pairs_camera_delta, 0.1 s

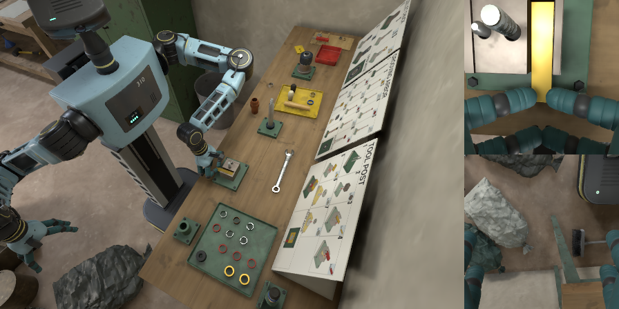R -535 271 750, 9 56 83, 51 -74 44, 112, tips 19 -66 131, 19 66 131, -19 66 131, -19 -66 131. L -68 58 995, 32 56 76, -43 80 -41, 6, tips 19 11 109, 19 -11 109, -19 -6 108, -19 7 108. Base. Camera 1741, -9 -56 -83

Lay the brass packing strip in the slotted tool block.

R: position x=+0 y=+0 z=+0 rotation rx=-0.1 ry=+0.0 rz=+0.0 thumb thumb_x=+0 thumb_y=+0 thumb_z=+0 index index_x=+0 index_y=+0 index_z=+0 middle middle_x=+0 middle_y=+0 middle_z=+0 ring ring_x=+0 ring_y=+0 ring_z=+0 | L: position x=+0 y=-1 z=-1 rotation rx=+0.3 ry=-0.4 rz=+0.2 grip=+5 thumb thumb_x=+0 thumb_y=+3 thumb_z=+0 index index_x=+0 index_y=-4 index_z=+0 middle middle_x=+0 middle_y=-3 middle_z=+0 ring ring_x=+0 ring_y=+3 ring_z=+0 | base forward=+0 left=+0 turn_left=+0.0
